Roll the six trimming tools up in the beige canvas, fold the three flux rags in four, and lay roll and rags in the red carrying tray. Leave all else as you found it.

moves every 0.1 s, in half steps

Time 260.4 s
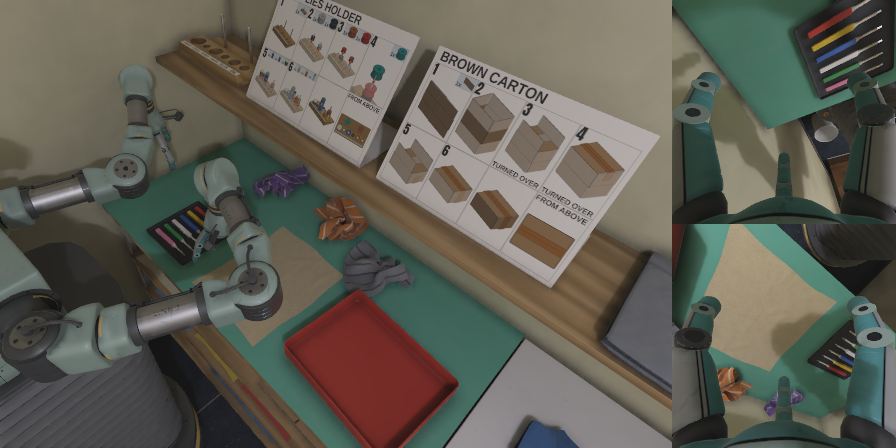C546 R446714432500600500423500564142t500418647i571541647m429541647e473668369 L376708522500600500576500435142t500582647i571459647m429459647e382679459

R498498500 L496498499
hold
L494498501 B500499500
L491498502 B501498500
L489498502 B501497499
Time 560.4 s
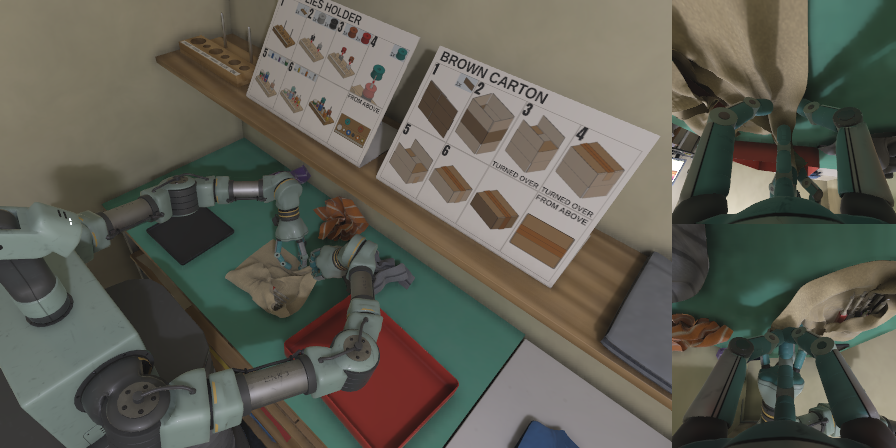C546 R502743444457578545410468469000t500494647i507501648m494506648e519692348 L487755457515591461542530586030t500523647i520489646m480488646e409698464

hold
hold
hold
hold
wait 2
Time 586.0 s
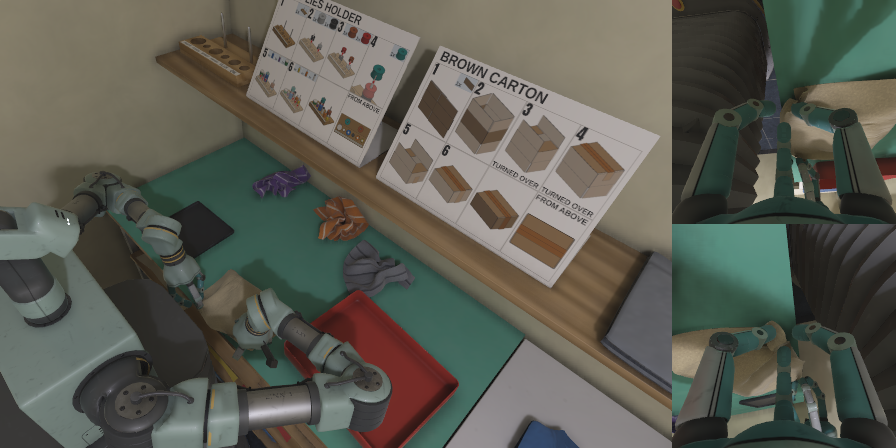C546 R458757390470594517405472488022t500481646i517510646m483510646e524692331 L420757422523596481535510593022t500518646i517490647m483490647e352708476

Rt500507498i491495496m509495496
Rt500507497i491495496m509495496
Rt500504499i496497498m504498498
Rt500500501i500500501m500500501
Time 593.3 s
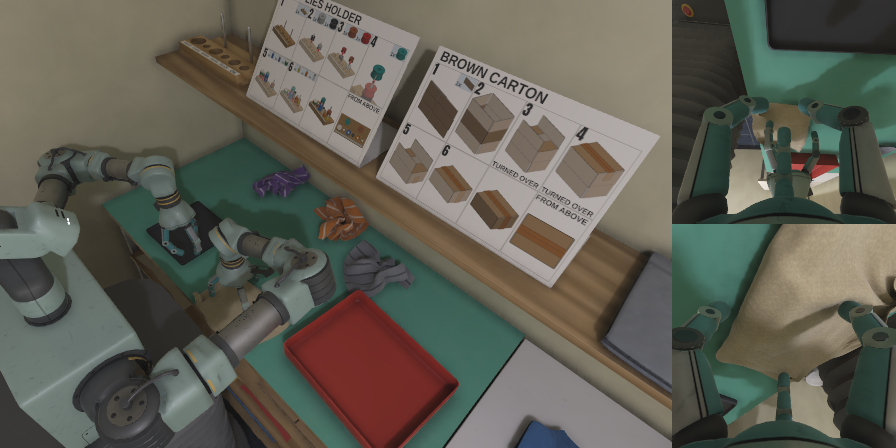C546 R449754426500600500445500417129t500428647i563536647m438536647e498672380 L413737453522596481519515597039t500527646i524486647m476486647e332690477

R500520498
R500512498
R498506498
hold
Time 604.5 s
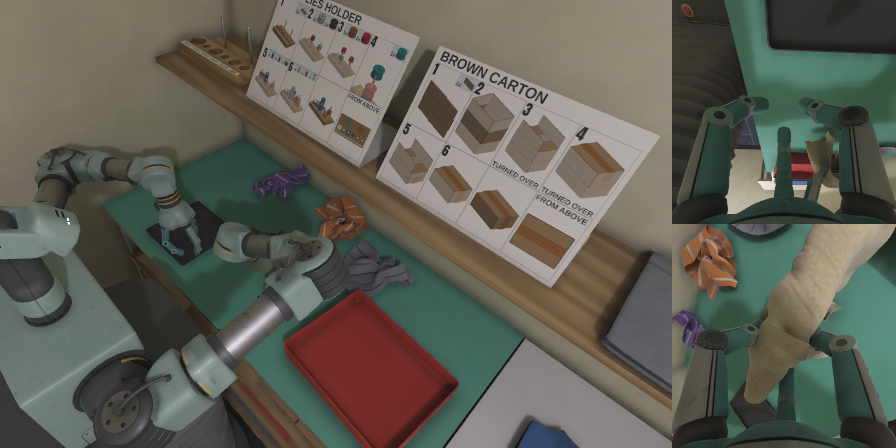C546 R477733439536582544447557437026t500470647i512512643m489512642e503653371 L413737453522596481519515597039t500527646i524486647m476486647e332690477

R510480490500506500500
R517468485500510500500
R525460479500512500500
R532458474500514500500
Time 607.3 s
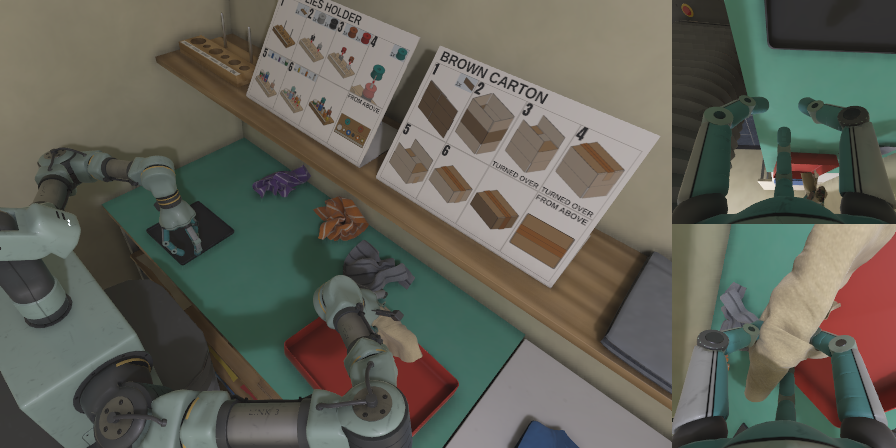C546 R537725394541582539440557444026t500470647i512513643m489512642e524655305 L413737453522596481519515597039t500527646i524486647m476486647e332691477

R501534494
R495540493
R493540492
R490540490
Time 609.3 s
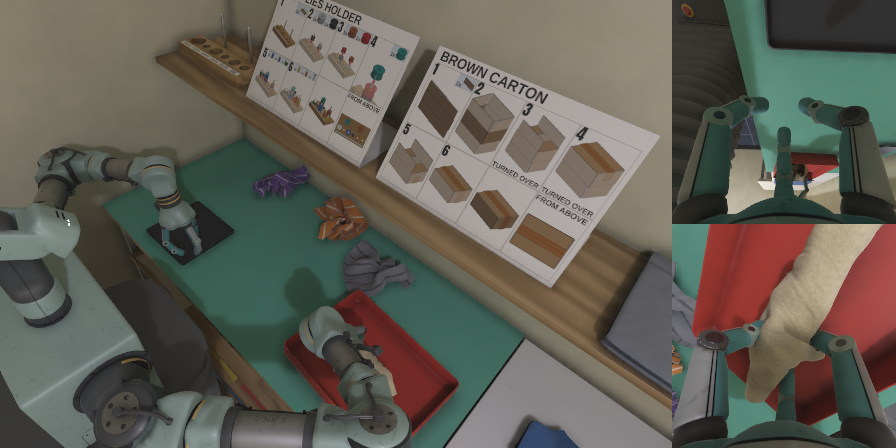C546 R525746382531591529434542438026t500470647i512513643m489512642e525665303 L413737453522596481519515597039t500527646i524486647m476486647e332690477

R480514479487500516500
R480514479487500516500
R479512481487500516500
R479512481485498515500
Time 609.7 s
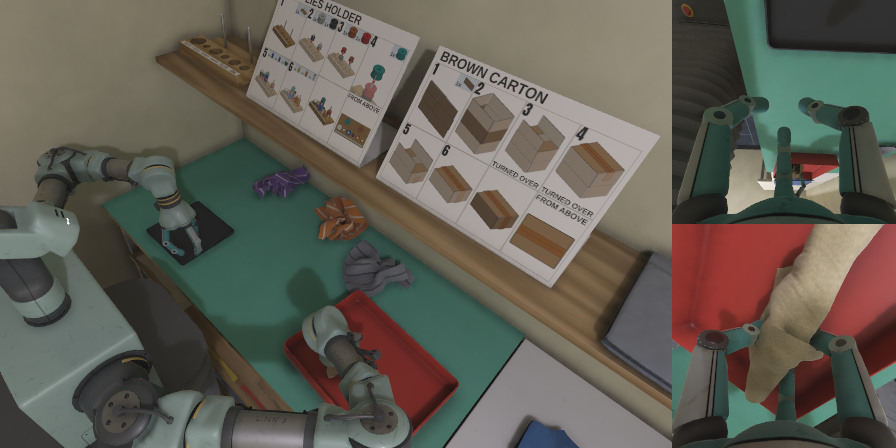C546 R522749379524594523431533436026t500470647i512513643m489512642e526665303 L413737453522596481519515597039t500527646i524486647m476486647e332690477

R479512481485500515500
R482512480485500515500
R481510482485500515500
R483510482484500517500
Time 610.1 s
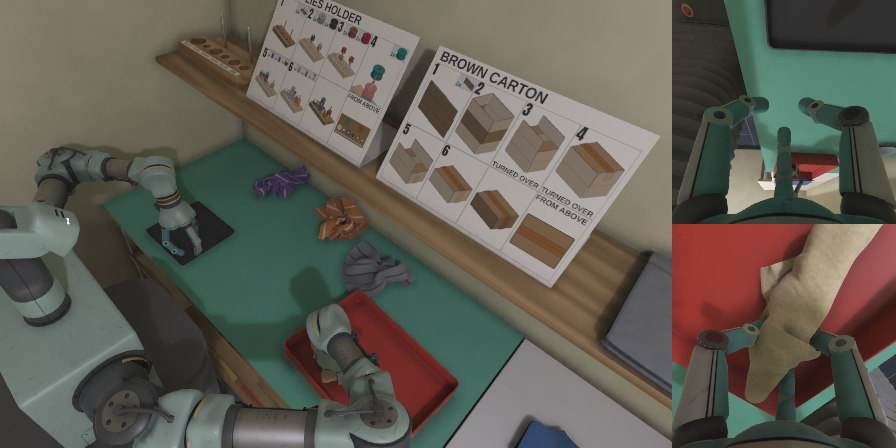C546 R518752375514598514429520433026t500470647i512512643m490512642e526665305 L413737453522596481519515597039t500527646i524486647m476486647e332690477

R481510484484500517500
R484508487485500515500
R488506489487500512500
R491502492
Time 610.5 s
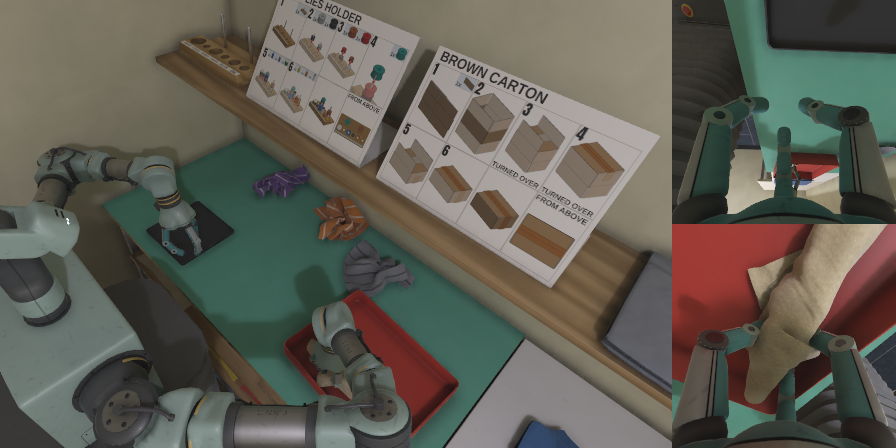C546 R515754373506600505427508432025t500470647i511512643m489512642e526665307 L413737453522596481519515597039t500527646i524486647m476486647e332690477

hold
R497500495500500502500
hold
hold
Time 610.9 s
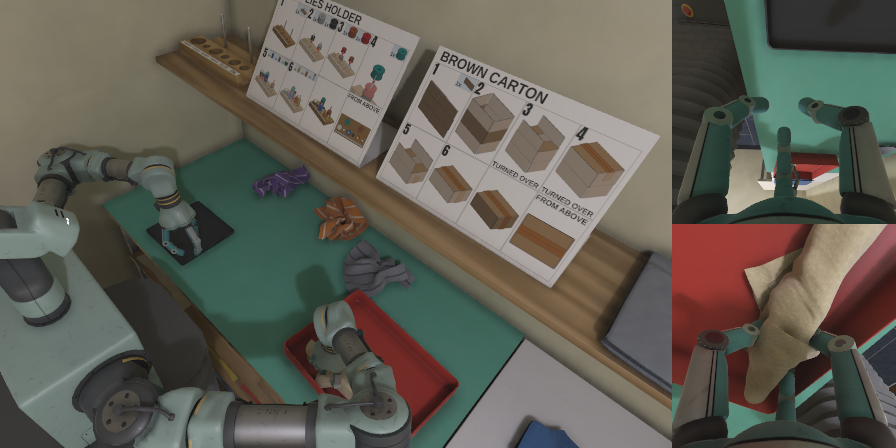C546 R515754373504600504427506432025t500470647i511512643m489512642e526665307 L413737453522596481519515597039t500527646i524486647m476486647e332690477

hold
hold
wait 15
R498500498495500503500
R500500498492500509500
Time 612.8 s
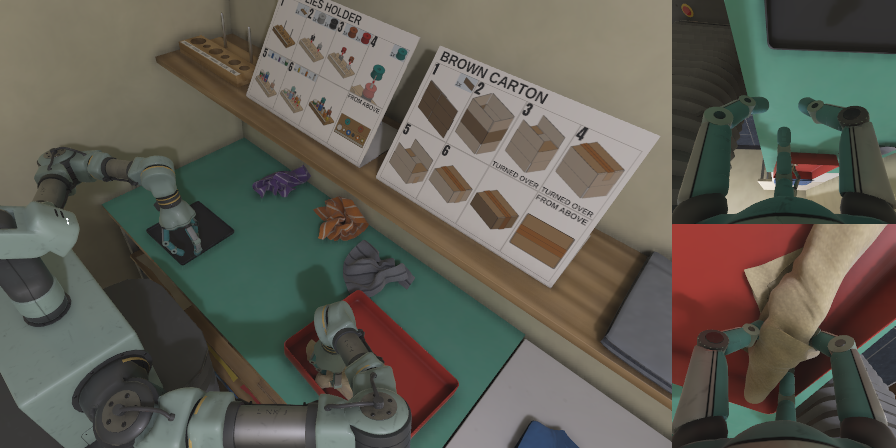C546 R515754372503600503427505432025t500470647i511512643m489512642e526665307 L413737453522596481519515597039t500527646i524486647m476486647e332690477

R500500500487500514500
R502500500482500519500
R500500500479500522500
R500500500477500524500
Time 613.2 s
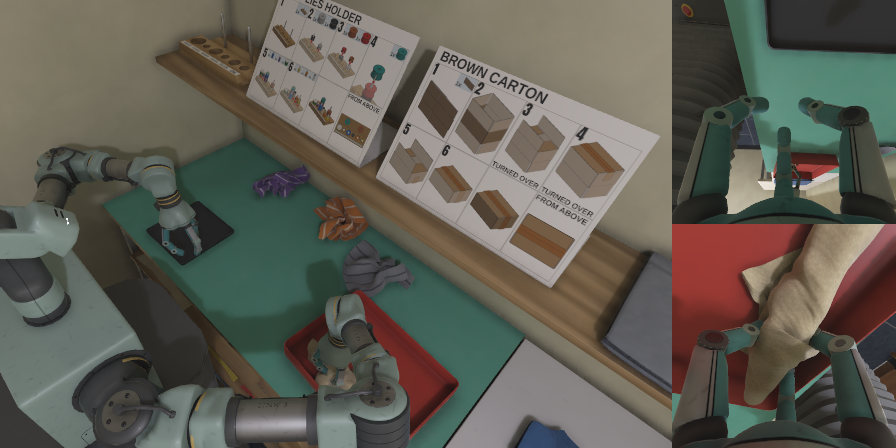C546 R515754373494600494427491432025t500471647i511512643m490512642e526665312 L413737453522596481519515597039t500527646i524486647m476486647e332690477

R500502500477500524500
R500504500476500526500
R498506498476500526500
R498508498476500526500
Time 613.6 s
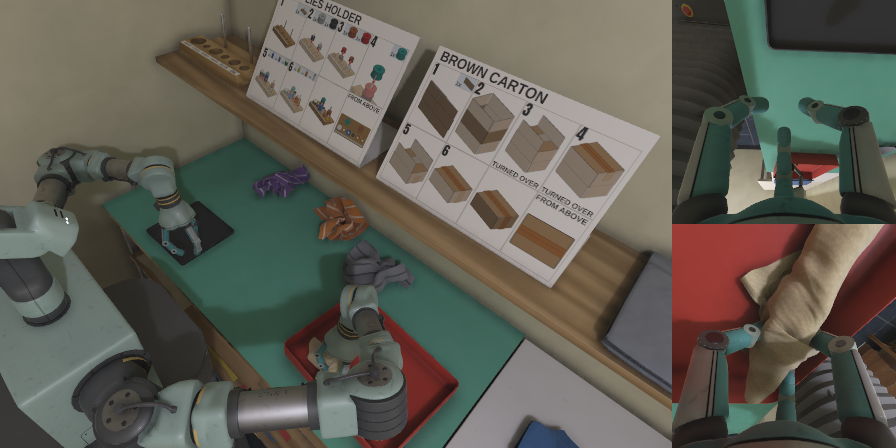C546 R515753373481597483430474434025t500472646i511514644m490512642e526665319 L413737453522596481519515597039t500527646i524486647m476486647e332690477

R499508496474500525500
R501508496474500525500
R501510496474498525500t500514496
R498510498476498526500e493534562
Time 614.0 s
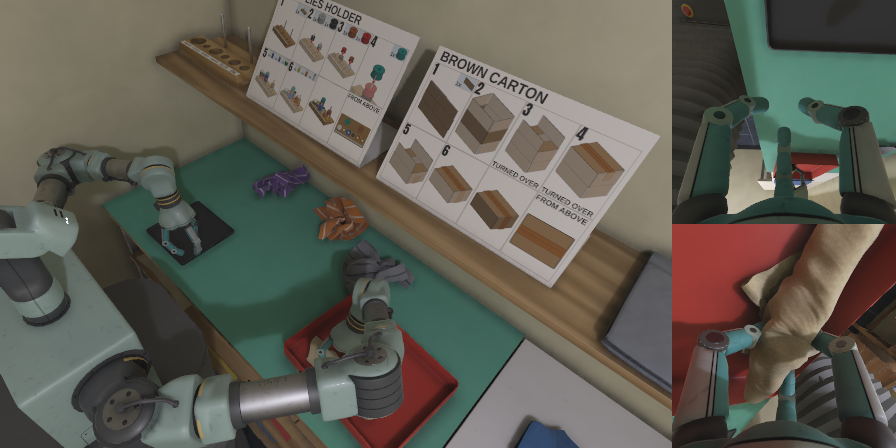C546 R516752373469591471434458438025t500474645i511515644m490512642e525666327 L413737453522596481519515597039t500527646i524486647m476486647e332690477

R498510498476500526500
R499510496474500527500i493487494
R501508496474500525500e487538565
R500508498474500525500e485546564
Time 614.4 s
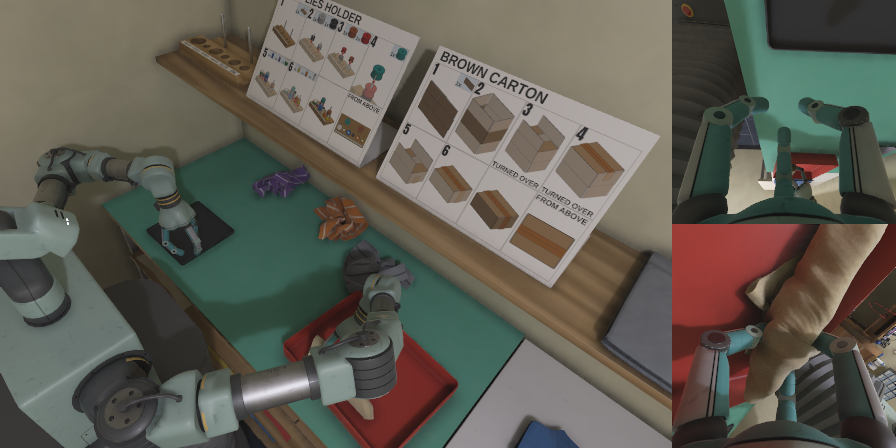C546 R516752373458581460441442444024t500475645i511517644m490512642e524670336 L413737453522596481519515597039t500527646i524486647m476486647e332690477

R500506498476500526500e485552562
R500506498476500526500
R500506498479500522500
R500506498484500517500
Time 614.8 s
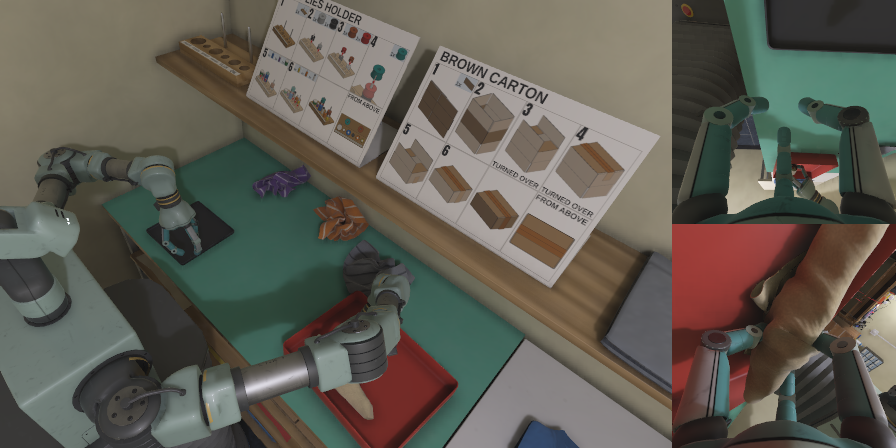C546 R516752374447570451449428452024t500475645i511517644m490512642e522676345 L413737453522596481519515597039t500527646i524486647m476486647e332690477

hold
hold
hold
hold
hold
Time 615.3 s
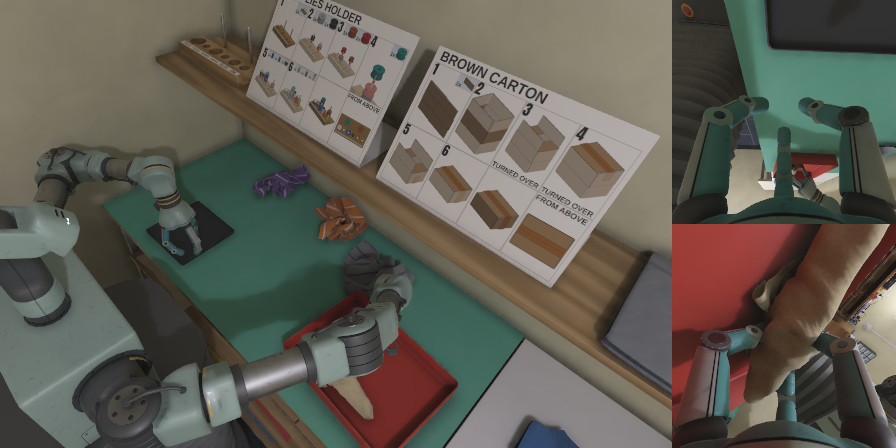C546 R516752374445567449452425454024t500475646i511517644m490512642e520678348 L413737453522596481519515597039t500527646i524486647m476486647e332690477

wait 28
Ri493488495m504494498
R499502496t500507498i499492498m498498501
Rt500499501i508497502m490503504
R499500496t500496501i512500502m485502504
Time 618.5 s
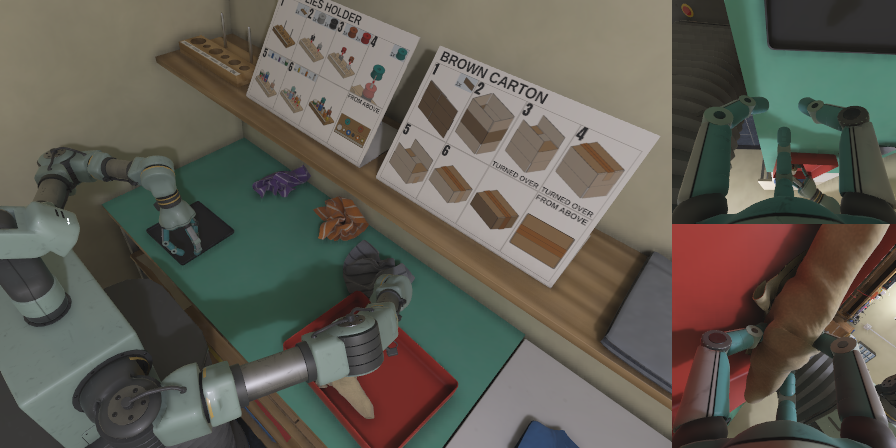C546 R516752374445567449452425454027t500475646i513517644m488514643e520678348 L413737453522596481519515597039t500527646i524486647m476486647e332690477

R499498496t500494501i514500502m484502503
Ri513497501m487501502
R498494498t500496500i511497501m489501501
Ri508498501
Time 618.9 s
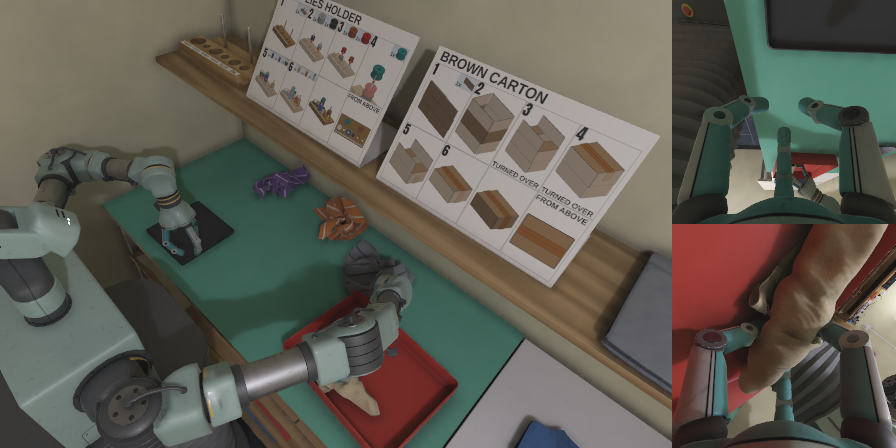C546 R516752374445566449452425454049t500468647i528516647m471516647e520678348 L413737453522596481519515597039t500527646i524486647m476486647e332690477

R500492498t500497499i507500500m495501500
R500492498t500498500i503501500m501501500
R500492500t500497500i499502500m502501500
R500492500i497502500
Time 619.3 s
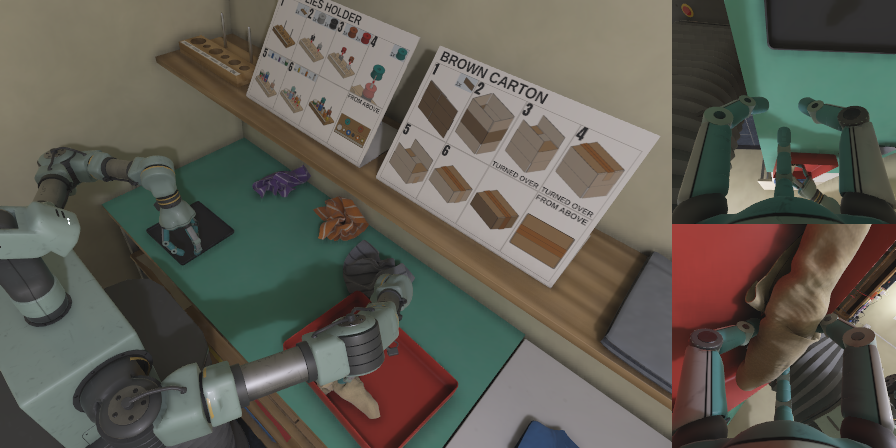C546 R516751374445566449452425454057t500464647i534516647m468517647e520678348 L413737453522596481519515597039t500527646i524486647m476486647e332690477

R500492500t500497500i499502500m499501500
R502492500m499501500
Rt500496500i502502500m497502500
R502494500t500499500
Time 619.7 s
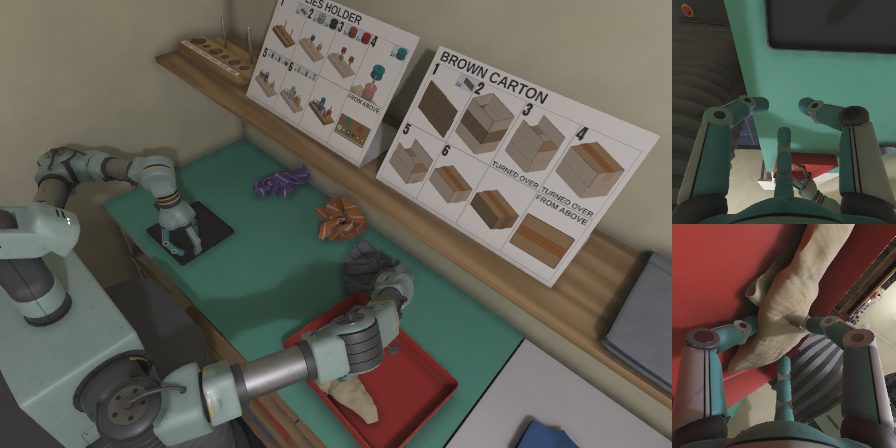C546 R517750374445566449452425454060t500460647i532519647m468518647e520677349 L413737453522596481519515597039t500527646i524486647m476486647e332690477

R502492500t500499500i503502500m497502500
R505490503
R507486506500500498500t500499500m498501500
R511484508503500495500
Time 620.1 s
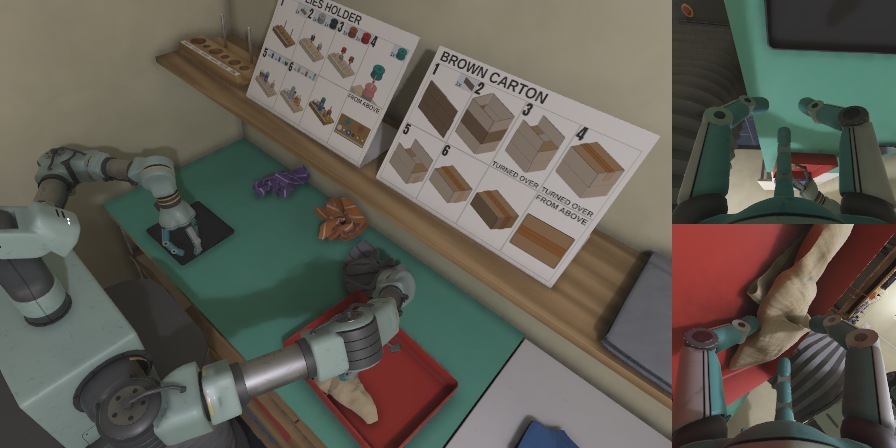C546 R518749375445567449452425454065t500459647i535520647m465520647e520677350 L413737453522596481519515597039t500527646i524486647m476486647e332690477

R512478511508500491500t500498500i502501500m498501500
R514476513510500490500t500499500
R514472513513500486500
R512472511513500486500
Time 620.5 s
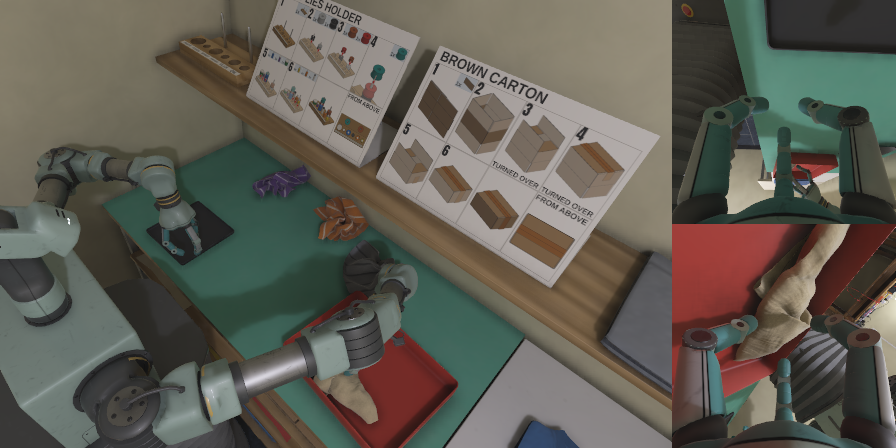C546 R520746378449572452448430451068t500458647i536521647m464521647e520673349 L413737453522596481519515597039t500527646i524486647m476486647e332690477

R509472506515500485500e511478468
R505472503518500483500
R504472503521500480500i499500500m501500500
R504472503521500478500
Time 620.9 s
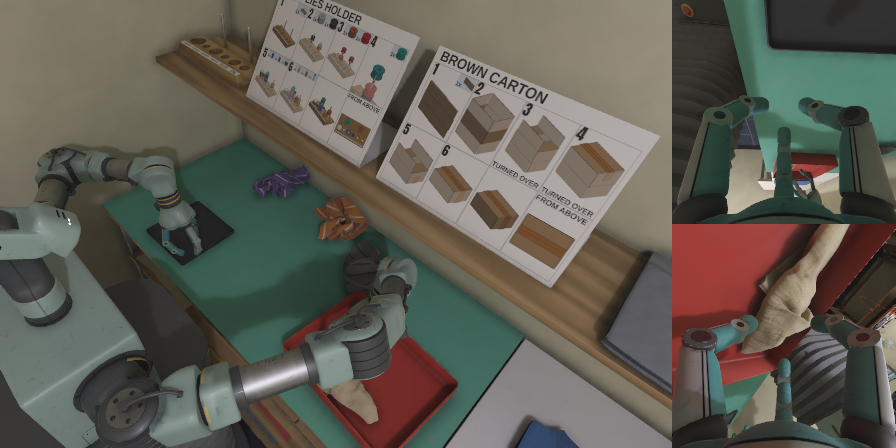C546 R522742379456580459442440445068t500458647i537521647m463521647e522669342 L413737453522596481519515597039t500527646i524486647m476486647e332690477

R502470500523500476500t500501500
R500472500523500476500
R500470498524500474500i499499500m501499500
R498472498523500476500t500501500
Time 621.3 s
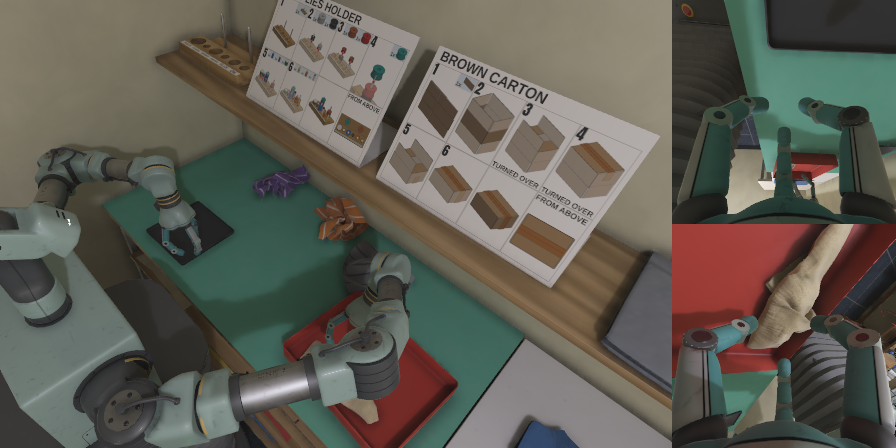C546 R523738380468590470435456438067t500458647i536521647m464521647e524664332 L413737453522596481519515597039t500527646i524486647m476486647e332690477

R496472497523500476500t500503499i497498499m503498499
R495474497523500476500t500506499i492495498m507496498
R495474495523500476500t500502500i498498500m502499500
R495474495523500478500t500506499i493496499m507496499
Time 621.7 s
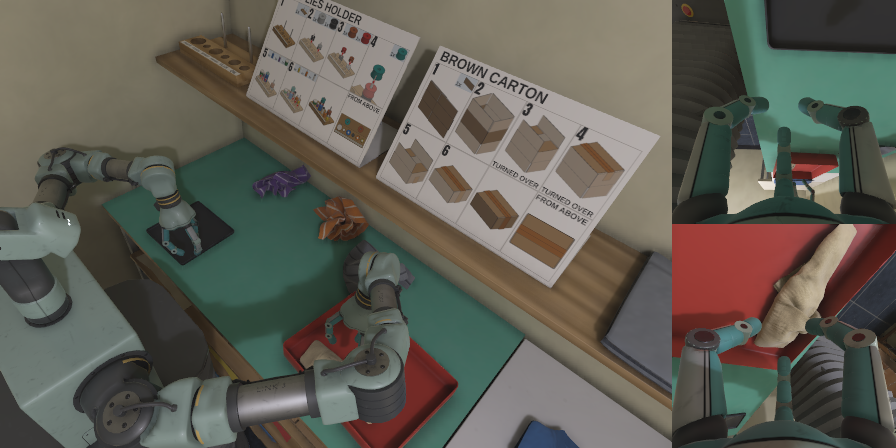C546 R523734380481597482430474434056t500463646i531518646m469518646e525661322 L413737453522596481519515597039t500527646i524486647m476486647e332690477

R495476493521500480500t500499501i502501501m498501501
R495480495518500483500
R495484495513500488500
R496490497508500493500t500499500
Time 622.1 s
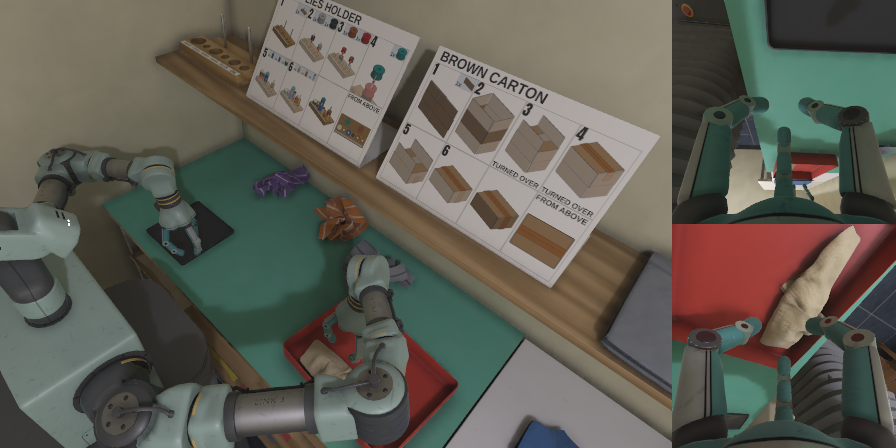C546 R523731380491599492428488432058t500462647i532518647m468519647e525660315 L413737453522596481519515597039t500527646i524486647m476486647e332690477

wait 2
R498498498
hold
L500498498
R496496499502504500500 L512498500506504499500
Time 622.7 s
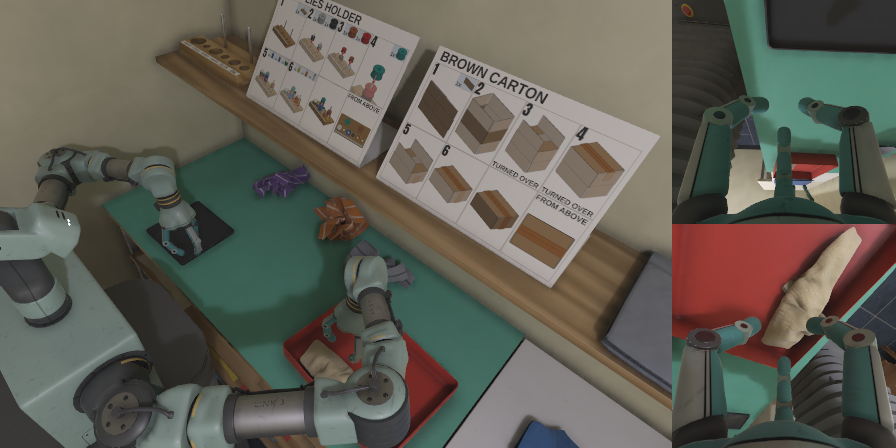C546 R523731379493600494428490431059t500462647i532519647m467519647e525660314 L413737453522596481519515597039t500527646i524486647m476486647e332690477

R493494503506506501500t500501500m501500500 L526498501513510499500
R489490506509512504500 L550496504521520498500
R486488509513516507500i499499500 L568496508529528496500
R481488510514518509500i499500500 L581496511536532495500
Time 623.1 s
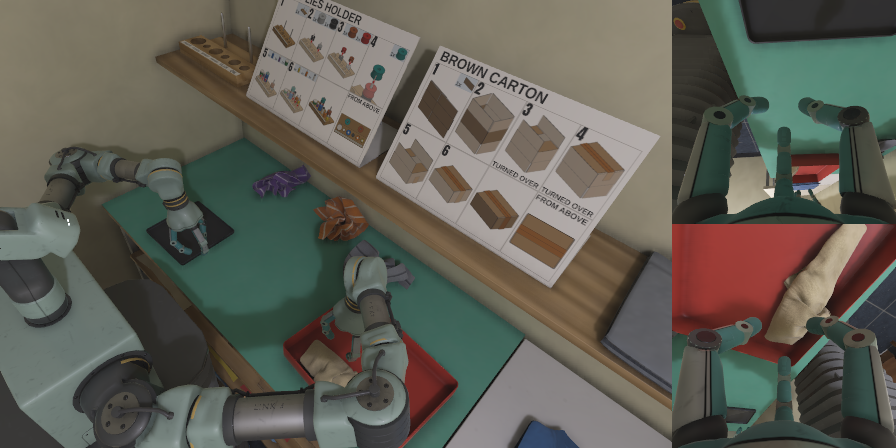C546 R521730381491600498424492435058t500463647i532518647m468519647e525660312 L420737454522597488528505596039t500527646i524486647m476486647e340691479

R481486512516518512500m500499500 L585498514538532496500
R479486512516518512500 L587498514538530496500
R481486512518518512500t500501500i499499500m501499500 L587498516536528495500i499501500
R479488512518518514500i500499500 L586498518534526495500
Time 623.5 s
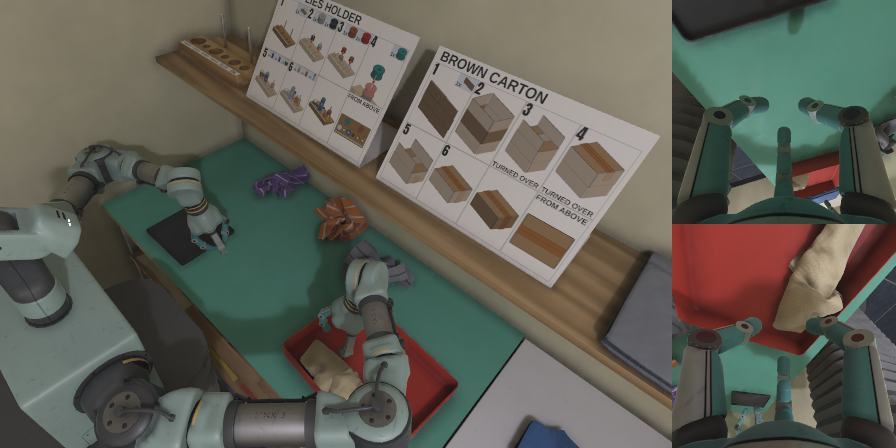C546 R518728383485599508419492442057t500463647i531518647m468518647e526663308 L434737457524597504544485588039t500527646i524486647m476486647e356689481

R479488512517518516500i499499500 L584498520534524493500
R479490512517516516500 L584496520532522492500
R479492512517516518500t500501500m501500500 L581498521530520492500
R481492514517516518500 L583496523529516490500
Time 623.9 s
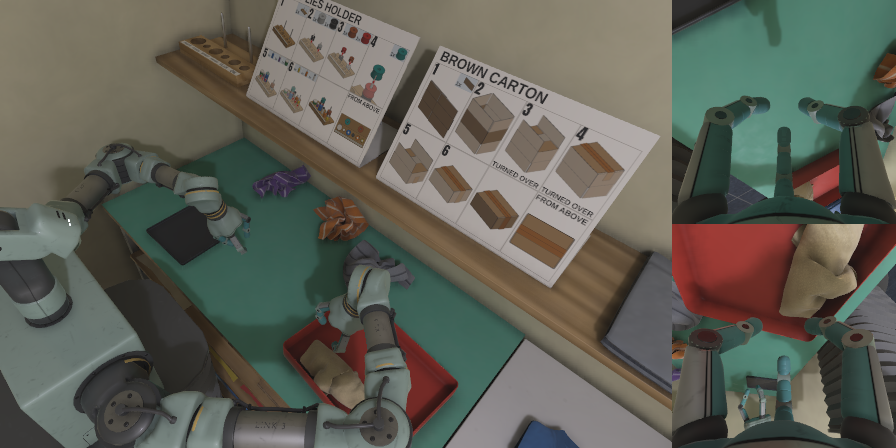C546 R515727386478596519414490450056t500464647i531517647m469518647e526666304 L448737461529594518554469578038t500527646i523487647m476486647e368687481

R481492514517516518500 L581500523527512489500
R479492514516514520500 L581500525527510489500
R479492514516514520500t500501500i499500500 L580502527525508489500
R479494514516514522500m501499500 L580506529525506489500e553500489
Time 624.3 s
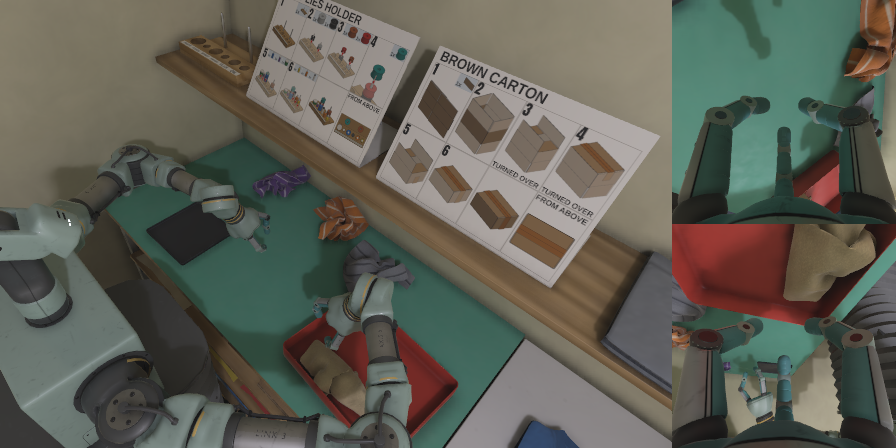C546 R512726389470590530411485456055t500465647i530517647m469518647e526670300 L462737465535589529557455568038t500527646i523487647m476486647e378687479

R480494516518514522500 L578510529523506488500e554494487
R480496516517512524500 L577514530523506488500e552490486
R480496516519512526500 L577518530521506488500e557488483
R480496516519512528500t500501500m501500500 L579522533521504488500e557494481
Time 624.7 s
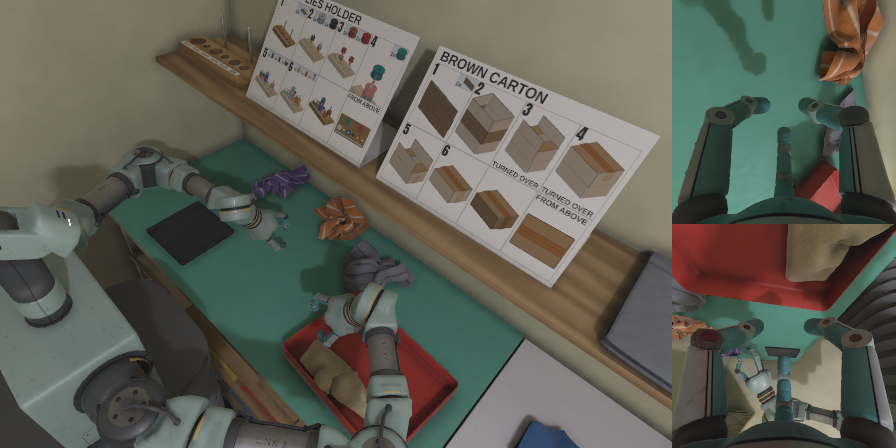C546 R508725392461582541411477460053t500465647i530517647m470517647e525674297 L476740470542582539556443560038t500527646i523487647m476486647e387685477

R482496517519512528500 L579524535519504488500e557496479
R482496519519510528500t500504499i495497499m505497499 L577526534519504488500e556506477
R480498518519510528500t500501500i499499500m501499500 L574526536517504487500e556508475
R482498517517508526500 L565524532515502487500e548508477
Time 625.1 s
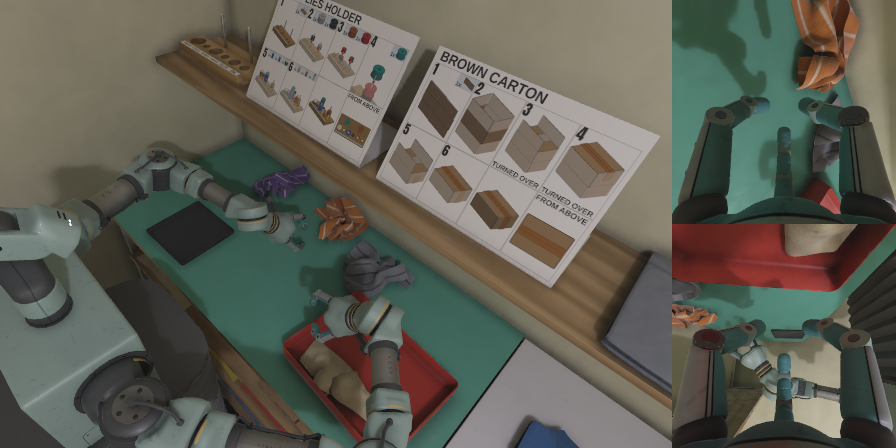C546 R506725395451571552413467463047t500468646i527516646m473516646e525680294 L489744476547575546553434553038t500527646i523487647m476486647e396685473

R483498513514506521500 L550518527512502490500e541506480
R488498508509504514500m499501500 L529510516508500493500e525506487
Le516506491
L504498503
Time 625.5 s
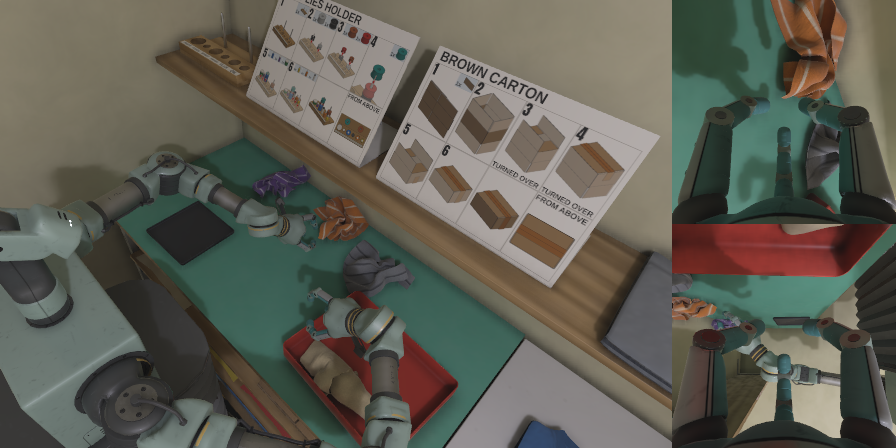C546 R504725397446562557416461463049t500467647i528516647m472516646e524683293 L496747480551570550551429549038t500527646i523487647m476486647e401685471

hold
L498498500
R498498500
hold
hold
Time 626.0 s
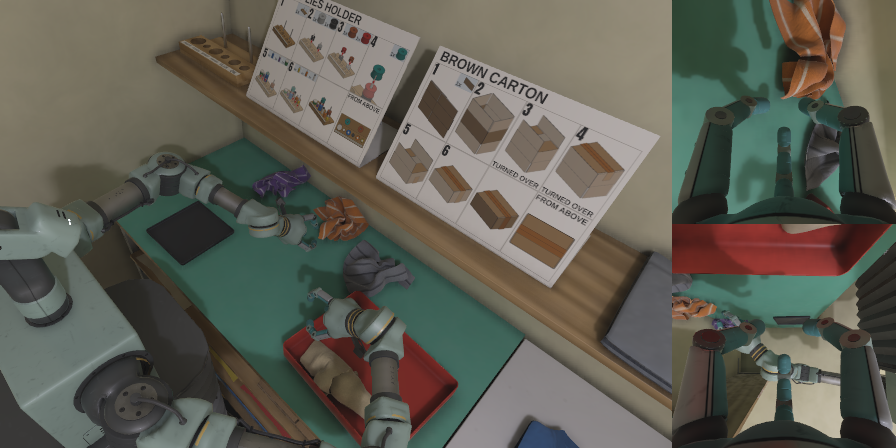C546 R504725397446562558416461463050t500467647i528516647m472517646e524683293 L496747480551570550550429549038t500527646i523487647m476486647e401686471

R496496501 L496498501
hold
hold
R496496501
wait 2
L500500502
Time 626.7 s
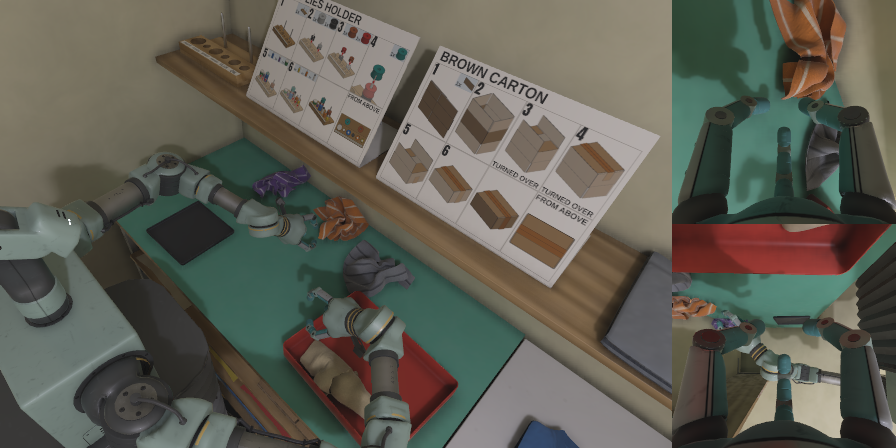C546 R504725397446562558416461463050t500467647i528516647m472517646e524683293 L496747480551570550550429549038t500527646i523487647m476486647e401686471

L503502505
L508508510
L511512515
L513516515
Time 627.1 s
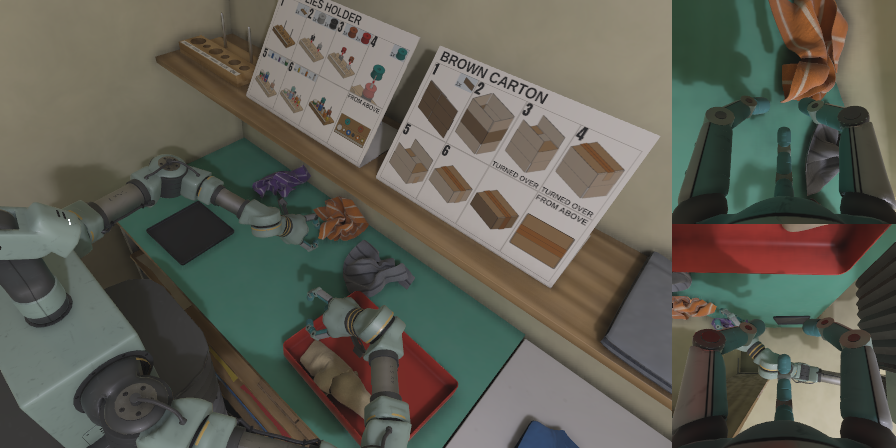C546 R504725397446562558416461463050t500467647i528516647m472517646e524683293 L498749482551570550550429549038t500527646i523487647m476486647e402687470

L513516517
L513516515
L515516515
L515516515
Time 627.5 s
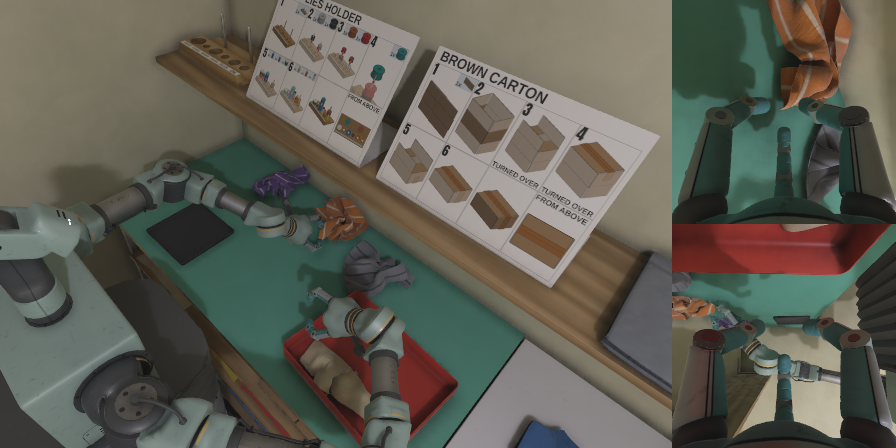C546 R504725397446562558416461463050t500467647i528516647m472517646e524683293 L500751484551570550550429549038t500527646i523487647m476486647e404690469

L515516517
L513516517
L513514515
L512512513
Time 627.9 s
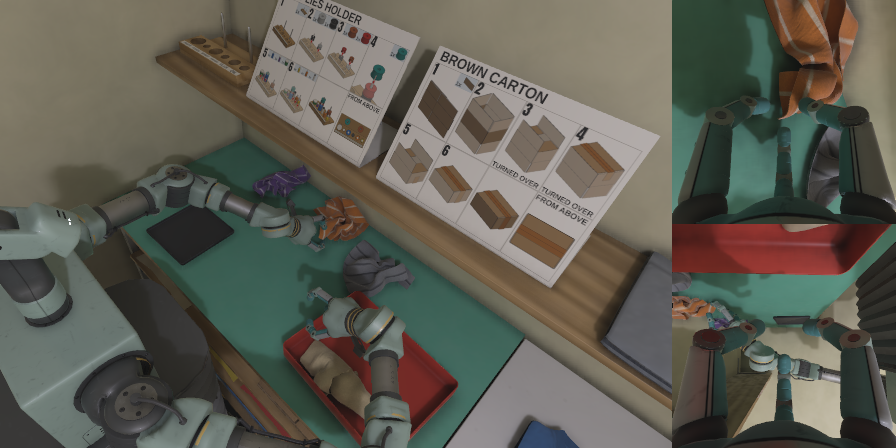C546 R504725397446562558416461463050t500467647i528516647m472517646e524683293 L503755487551570550550429549038t500527646i523487647m476486647e406692467

L508508512
L505504507
hold
hold
